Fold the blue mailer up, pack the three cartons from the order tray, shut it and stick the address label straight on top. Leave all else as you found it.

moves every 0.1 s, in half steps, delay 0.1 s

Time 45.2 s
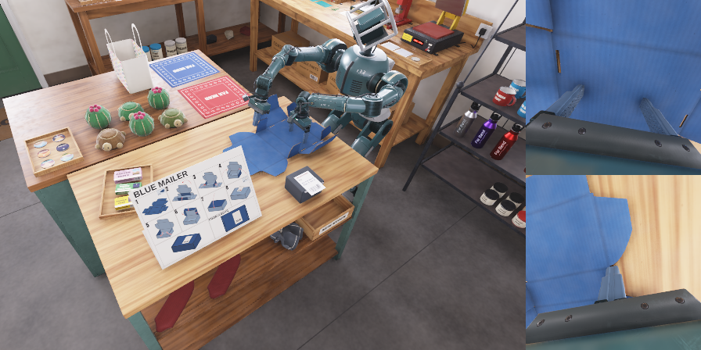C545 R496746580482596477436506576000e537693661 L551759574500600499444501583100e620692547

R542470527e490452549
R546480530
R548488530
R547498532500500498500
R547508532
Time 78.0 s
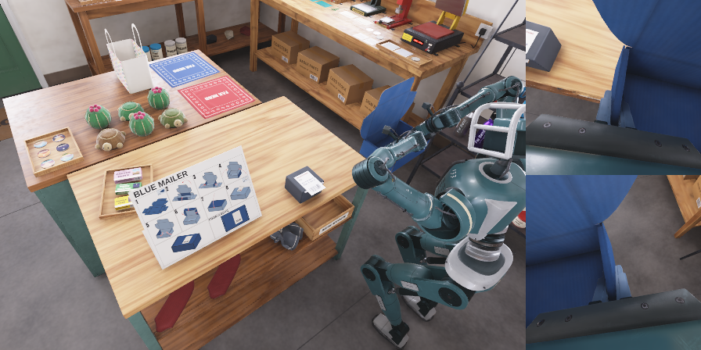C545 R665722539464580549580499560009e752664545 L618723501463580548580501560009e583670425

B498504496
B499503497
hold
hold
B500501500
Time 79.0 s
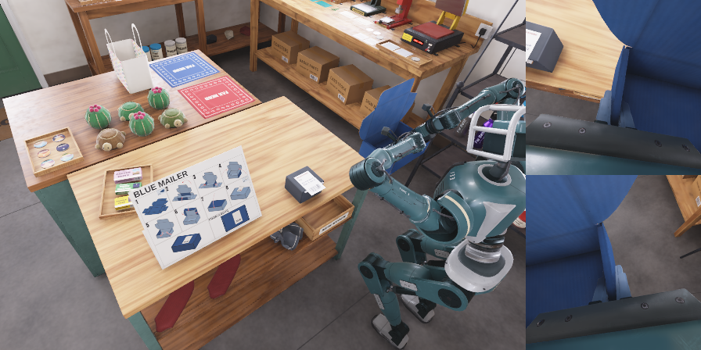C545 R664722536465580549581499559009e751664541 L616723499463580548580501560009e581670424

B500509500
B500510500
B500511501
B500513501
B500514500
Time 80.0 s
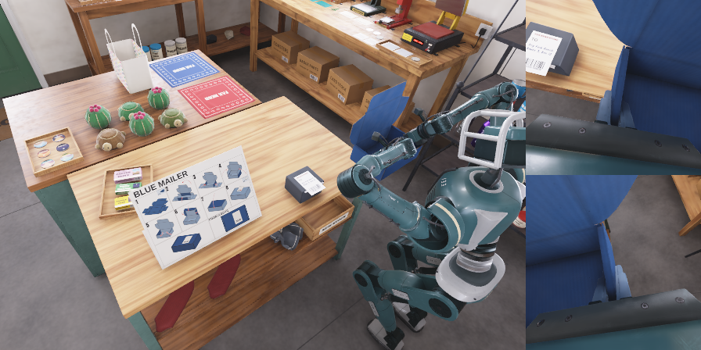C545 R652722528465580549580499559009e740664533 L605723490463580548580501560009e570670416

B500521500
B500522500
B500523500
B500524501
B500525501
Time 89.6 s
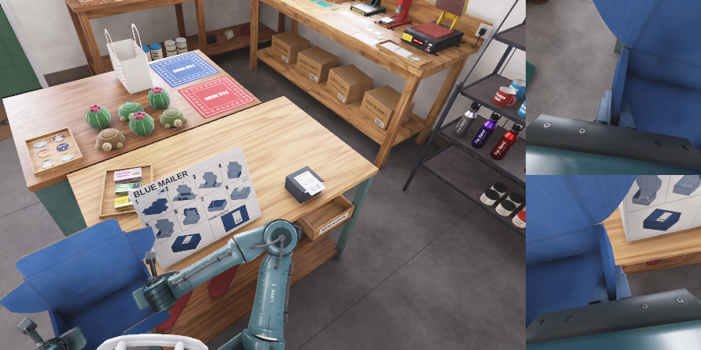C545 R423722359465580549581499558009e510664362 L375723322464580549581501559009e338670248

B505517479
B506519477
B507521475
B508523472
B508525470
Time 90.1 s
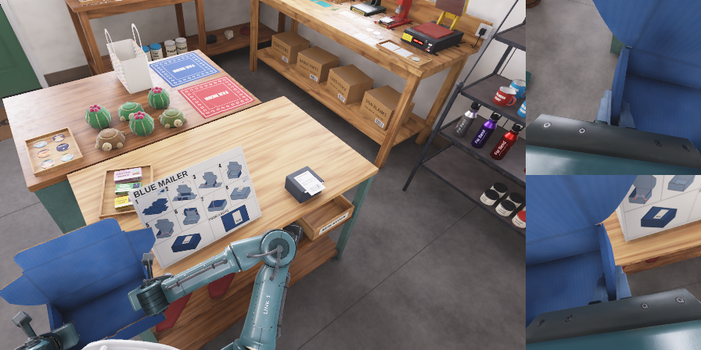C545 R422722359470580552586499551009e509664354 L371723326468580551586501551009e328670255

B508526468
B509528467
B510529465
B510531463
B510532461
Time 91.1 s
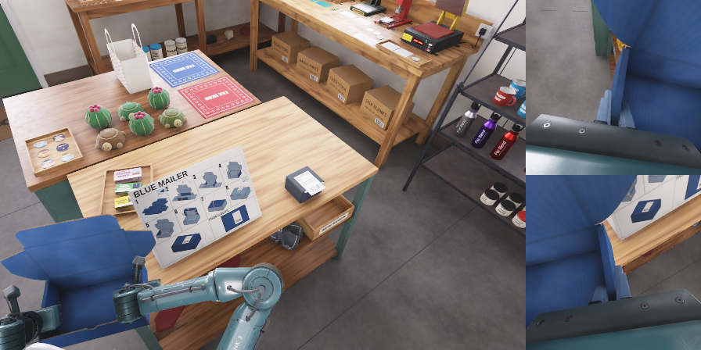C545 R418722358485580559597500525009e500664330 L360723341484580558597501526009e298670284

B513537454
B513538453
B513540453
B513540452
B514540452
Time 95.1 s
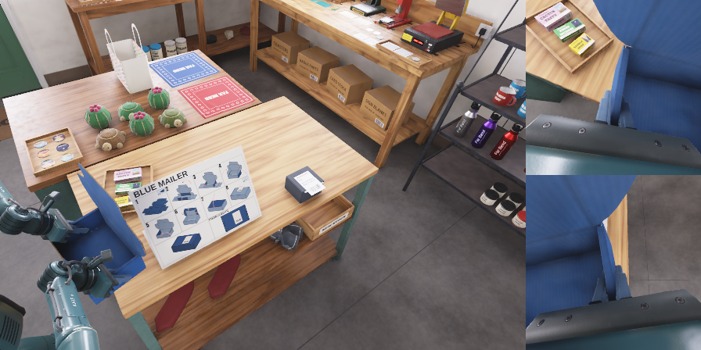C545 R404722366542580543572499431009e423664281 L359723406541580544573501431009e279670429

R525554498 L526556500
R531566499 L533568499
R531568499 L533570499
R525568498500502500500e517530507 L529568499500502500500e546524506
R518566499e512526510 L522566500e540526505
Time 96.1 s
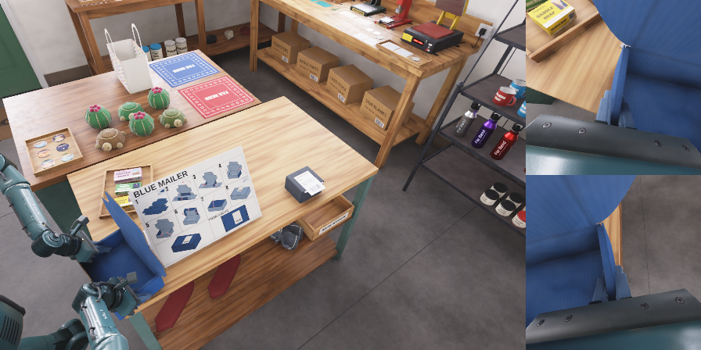C545 R414752365543580543571499430009e431679285 L369752406542580544572501430009e296683432

hold
hold
hold
L500502502
hold
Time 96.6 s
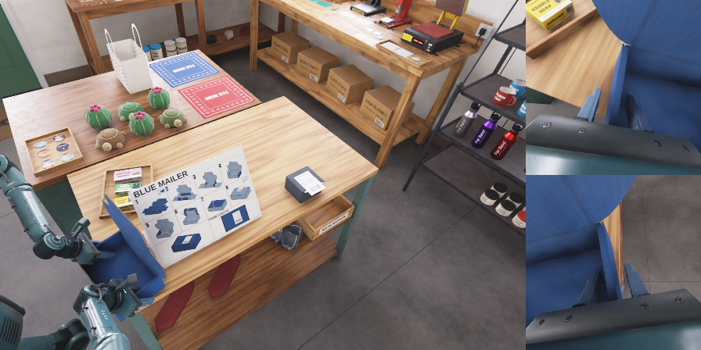C545 R413753365543580543572499430044e431679286 L369754406542580544572501430044e297684432

hold
R500492500502500498500 L500492502502498498500
R496476497504500499500 L498476500
R491442490501498504500 L493438493495500503500
R489416482496498510484 L481406491486500512524
R502420464493496515500 L458412509481500517500
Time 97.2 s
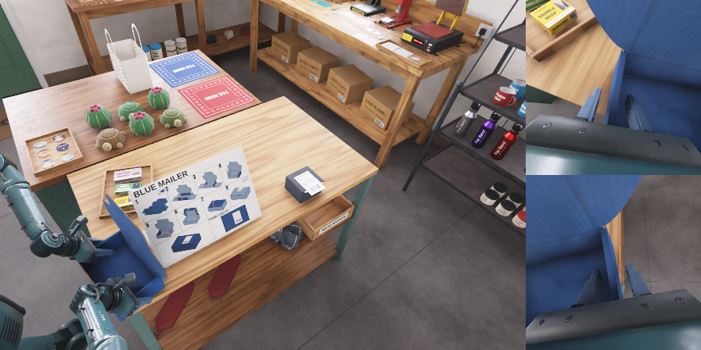C545 R412748364541580544572501431044e431677282 L368748405541581543572501431044e295681431

R521442445491496517500 L436440534481500519500e404488504
R540468430491496517500 L422466556481500519500e389510508
R552486419493496515500 L416484569481500519500e390528506
R558496416493496515500 L419496582480498521500
R556498422492496513500 L436500591480502523500
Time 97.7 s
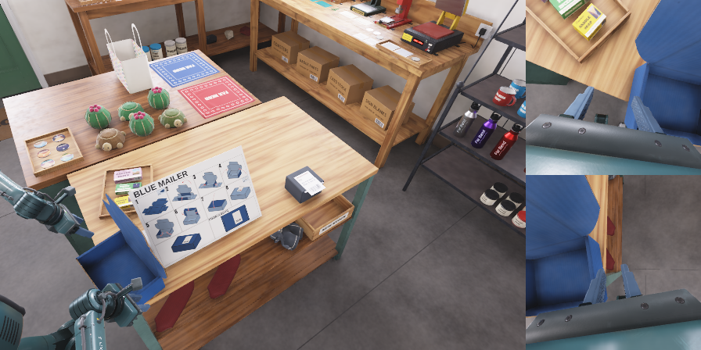C545 R419734348527588540574507433028e428683255 L351733415526593527572500430068e269679433

R535500451495498507500 L482512596487520518500
R513502484 L526522600494538513500
L557528595496542510500e557508513
L572530589497542508500e577504513
L579532584499540508500
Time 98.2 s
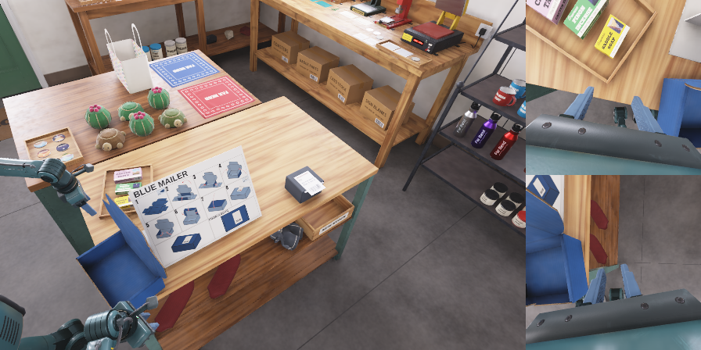C545 R427734337521590537575510434028e425693242 L349736440516598511555500416068e266687435

L578536580499538508500
L567542570499524504500
L554542554
L532528530
L515512509
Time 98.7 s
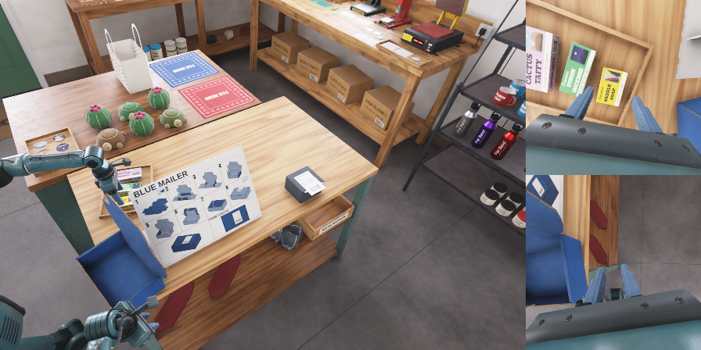C545 R427734337521590537574509434028e425693242 L367746459513599504532499405068e288692436

L504502501
hold
hold
hold
R500498498
hold
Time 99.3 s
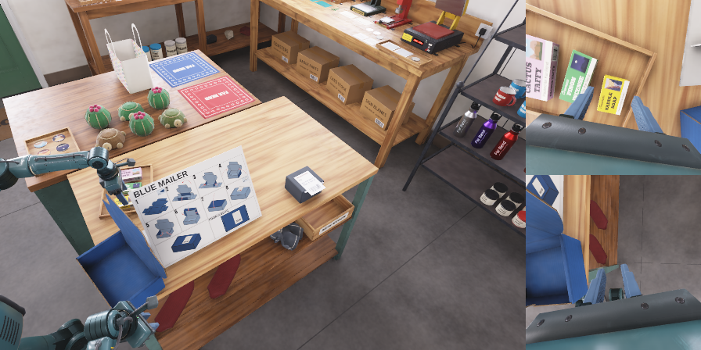C545 R427734337521590537574510434028e425693242 L369747461513599505532500405068e290693436

hold
hold
L496522497500502500497
L493544495e491508503
L494548497500502500497e493512503
L498536500
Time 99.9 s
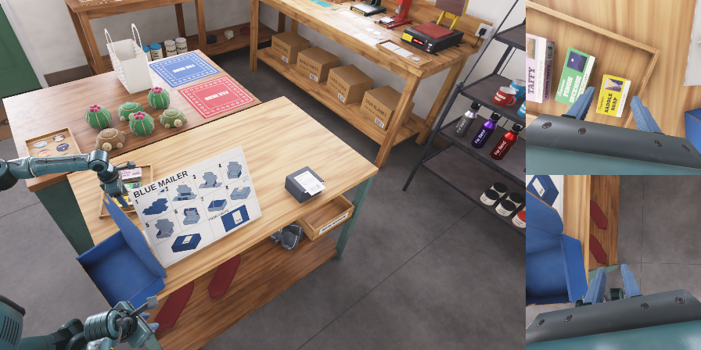C545 R427733337521590537574510434028e425693242 L368752460513599505531500405065e289694436

L500522500500500500497
hold
L500500498500500500497
hold
L500500500500500500497
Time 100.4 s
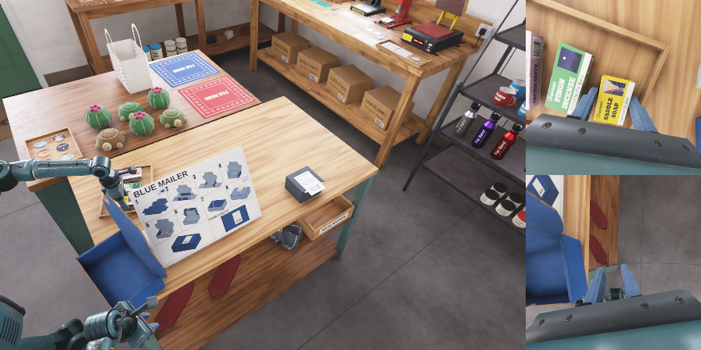C545 R427733337521590537574510434028e425693242 L368757460513599505531500405056e289696437

hold
L500498500500500500497
hold
L500500500500500500497
hold
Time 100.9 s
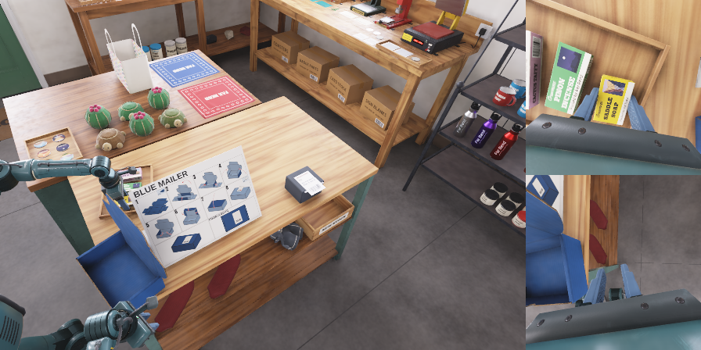C545 R427733337521590537574510434028e425693242 L368757460513599505531500405050e289696437

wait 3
L498452498
L491408490500498500500
L467406464503486496500e454454494
L443436440503472494500e424462495
L429460425503466494500e412476493
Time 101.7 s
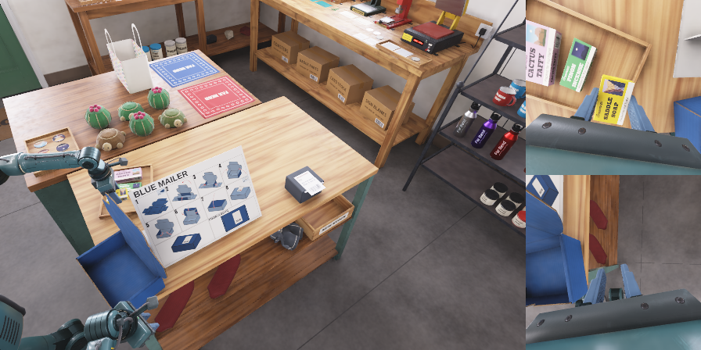C545 R427734337521590537574510434028e425693242 L363741455514599507538501407050e284690436

L425470417503466494500e412488491
L423476412503464494500e419490487
L430478411503464494500e434490485
L460482402501468496500e471484489
L495486396498474498500e517472495
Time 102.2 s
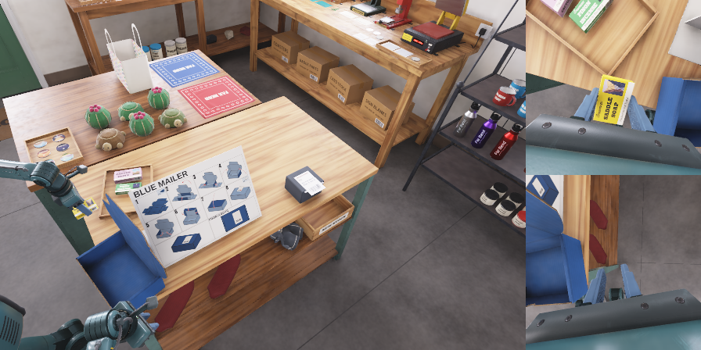C545 R427733337521590537574510434028e425693242 L344733432517597516565501424050e262685433

L538494403498486502500e567462499
R500500500 L571500413495496503500e602460497
L586504421e615466491
L588504423495500503500e616472483
L590504424e616478475
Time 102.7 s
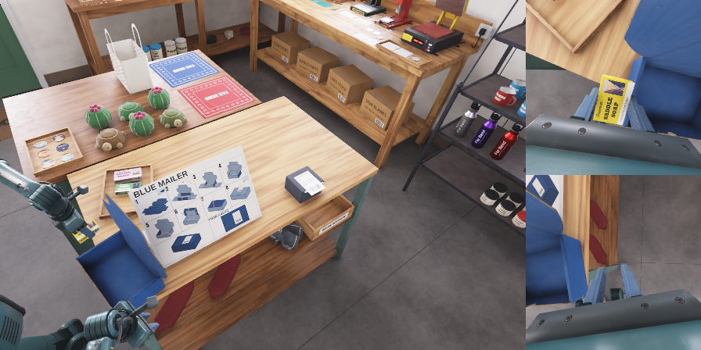C545 R427733337521590537574509434028e425693242 L358732408514598516572501431050e280676432

L592504424496500501500e613484466
L589504426496500501500e608490459
L589504426498500502500e603496452
L589504426498500502500e600502446
L589504426496500501500e595506441
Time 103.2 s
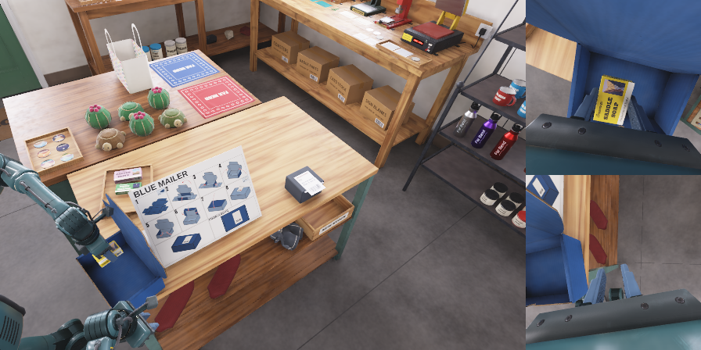C545 R427733337521590537574509434028e425693242 L383734387511599513572501431050e310672421

L587510425496502501500e590512434
L578516432498502502500
L550512458
hold
L502498502
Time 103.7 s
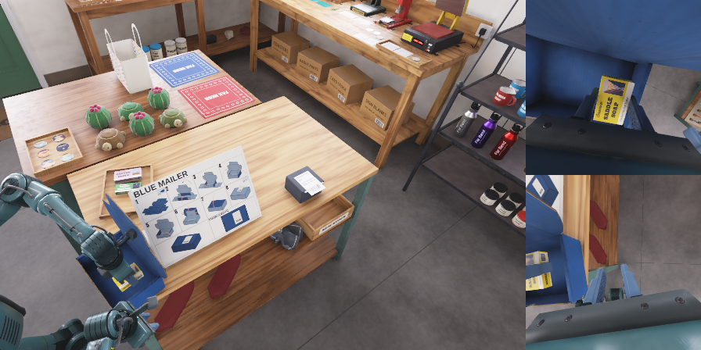C545 R427733337521590537574510434028e425693242 L401736371509599511572501431050e332676405

hold
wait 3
L500500502
hold
hold
hold
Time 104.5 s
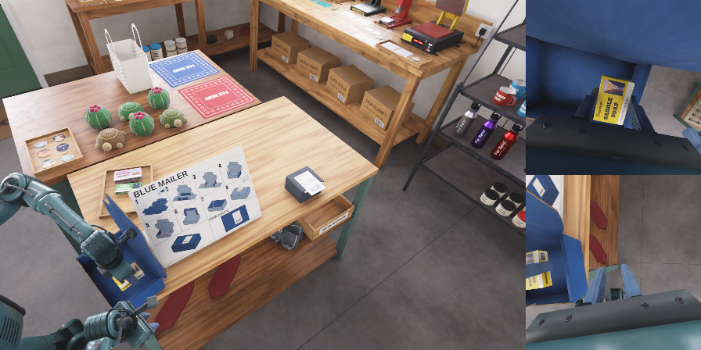C545 R427733337521590537574510434028e425693242 L401736372510599511572501431050e332676405

L502538502
L503576505
L502590502e513538508
L500580500e511532506
L500560500e510526504
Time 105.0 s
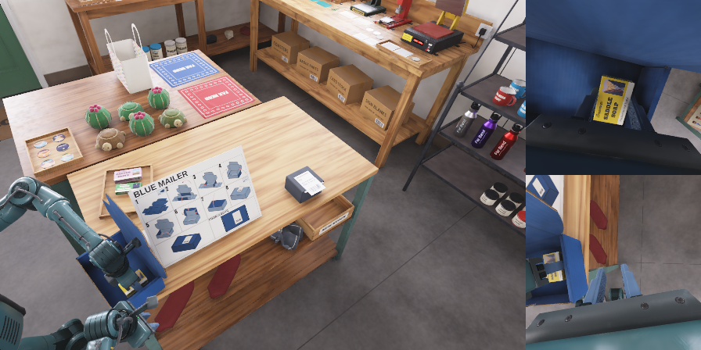C545 R427733337521590537574510434028e425693242 L401751373510599511572501431050e334682407

L500540500498500500507e506518503
L500520500
L500506500500500500500
hold
hold
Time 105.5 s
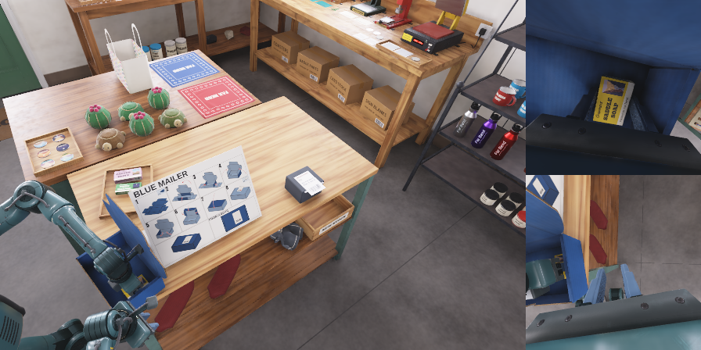C545 R427733337521590537574510434028e425693242 L401758373510599510572500431057e336686407

hold
L500474500
L500440500
L498406502
L491394507500500500505e474448498
L465412531502500498500
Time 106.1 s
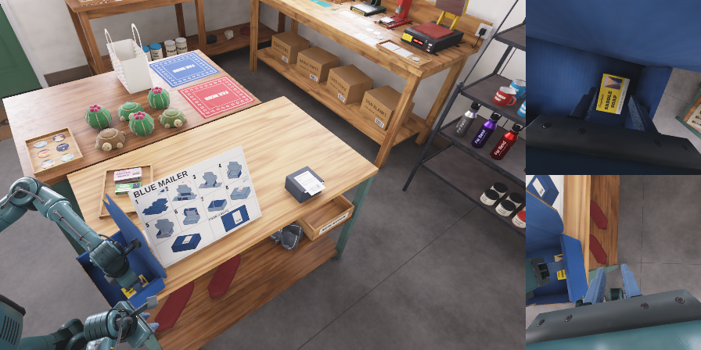C545 R427733337521590537574510434028e425693242 L401750373510599510572500431057e334681407

L434444556
L415474573502500498500
L408490578502500498500e402488565
L406498580502500498500e395494560
L408498578502500498500e392502553
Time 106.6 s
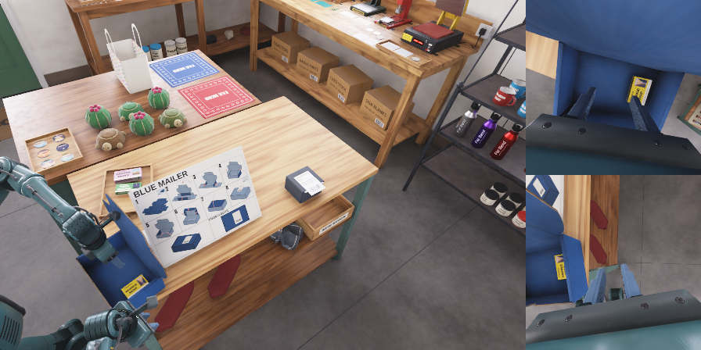C545 R427733337521590537574510434028e425693242 L384733387512599512572500430062e314672419

L406498580504500499500e389510544
L406498580504500499500e385516536
L406498580e382522529
L408498580502500498500e381528519
L413498585504500499500
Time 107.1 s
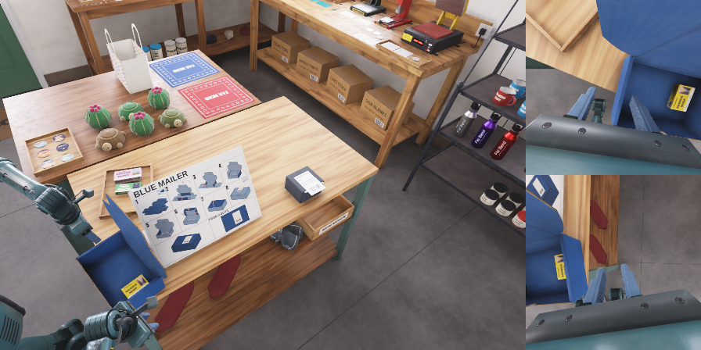C545 R427733337521590537574510434028e425693242 L359732409514598514572500430062e283676431

L422500588504502499500
L451506601502514502500
L484512611499528504500
L518520612499538506500e509518508
L542522610499542506500e545506511
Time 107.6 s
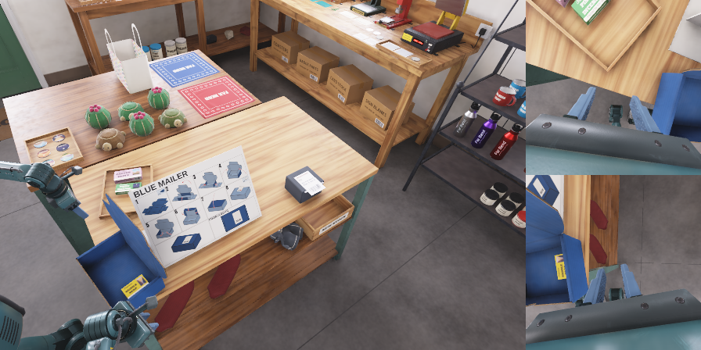C545 R427733337521590537574510434028e425693242 L343733435516598514564500423062e260686433

L557522609499544506500
L559524607499544506500
L560524603499542506500
L559526599499540504500
L552534588502528502500
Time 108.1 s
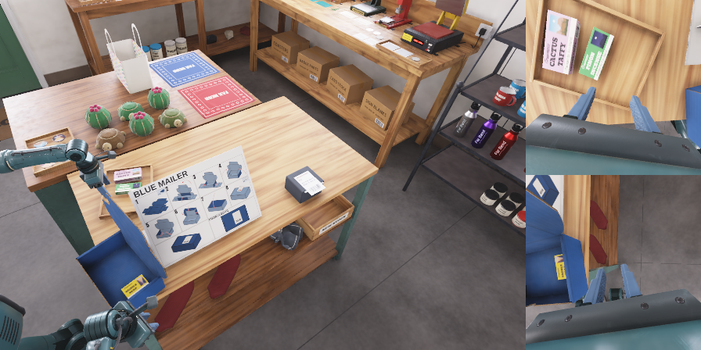C545 R427733337521590537574509434028e425693242 L354739461515599505533500405062e277690436

L543542570e584522494
L528530541
L514510514
hold
L504500499500500500500
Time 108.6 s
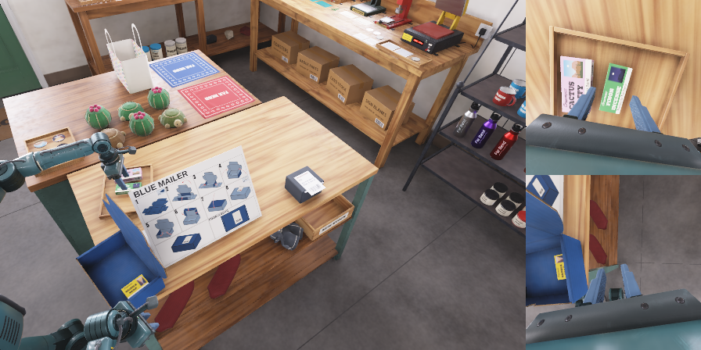C545 R427733337521590537574510434028e425693242 L364747479514599503517500401062e294695436

hold
hold
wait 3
L502500498
hold
hold
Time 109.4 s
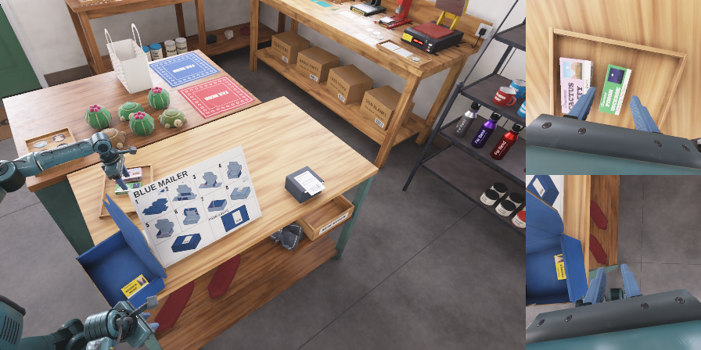C545 R427733337521590537574510434028e425693242 L365747479514599503517500401062e295695435

hold
L498522498500502500497
L497544495
L496548497
L498536500500500500497
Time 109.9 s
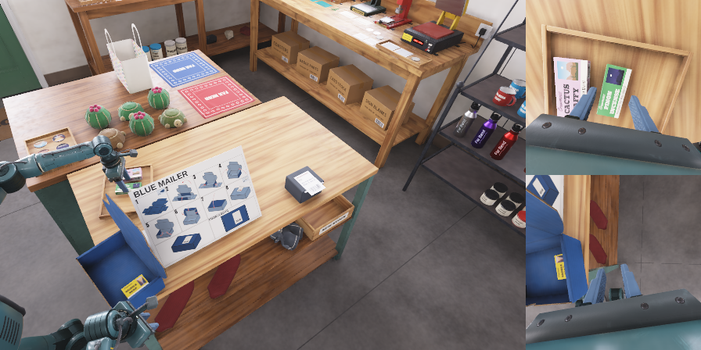C545 R427733337521590537574510434028e425693242 L364752478514599503516500401059e294697436

L500522500
L500508500500500500497
hold
L500498500500500500497
hold
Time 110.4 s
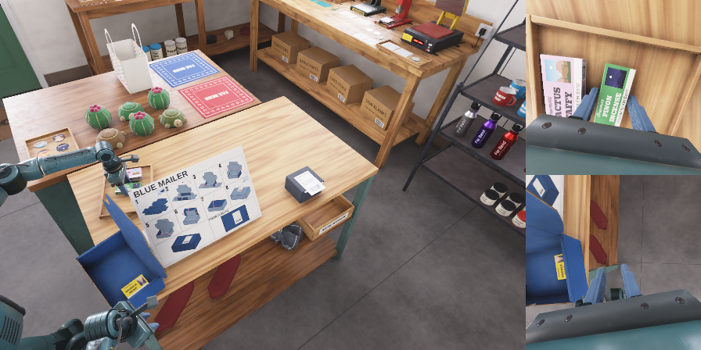C545 R427733337521590537574510434028e425693242 L364757478514599503516500401053e294699436

L500500500500500500497
hold
L500500500500500500497
hold
L500500500500500500497
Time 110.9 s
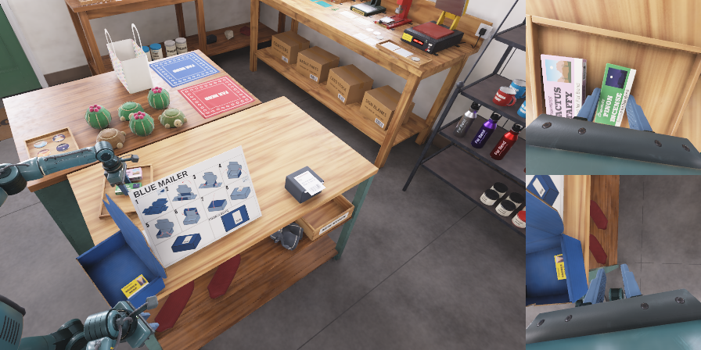C545 R427733337521590537574510434028e425693242 L364757478514599503516500401045e294699436

hold
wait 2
L497450495
L492404485500498498500e481448495
L477408454503486496500e445446499
L462444425501472496500e415464502
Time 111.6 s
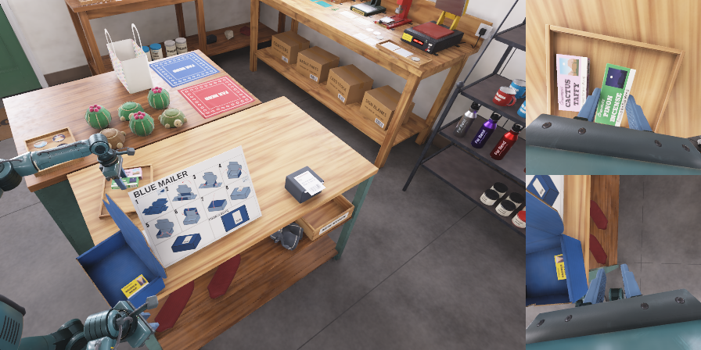C545 R427733337521590537574510434028e425693242 L363744475515599504518501402044e292694436

L450468409501464496500e403476498
L446474396501460496500e406480492
L443480391501460496500e415490490
L441480389501460494500e425488486
L450482386501458494500
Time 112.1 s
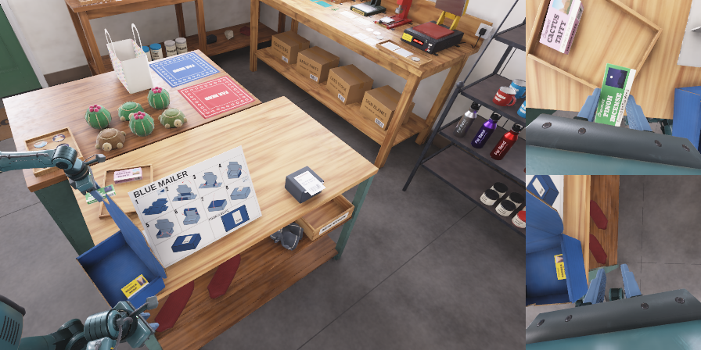C545 R427733337521590537574510434028e425693242 L349736449516598511550502413044e268687435

L462484384501458494500
L495488386498468498500
L533494388496482501500
L568500398495494503500e598454498
L586504409495498503500e617456491
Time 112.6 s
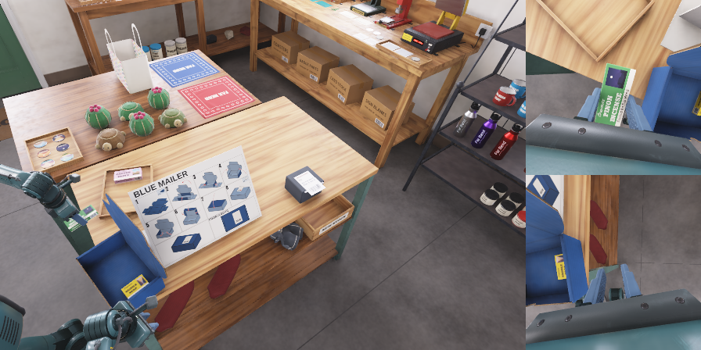C545 R427733337521590537574509434028e425693242 L346732422515597517571501430044e265682433

L595504416495500503500e625466482
L597506419493500503500e624478474
L597506417493500503500e621484465
L597504419e616490459
L595510418496502501500e614498450
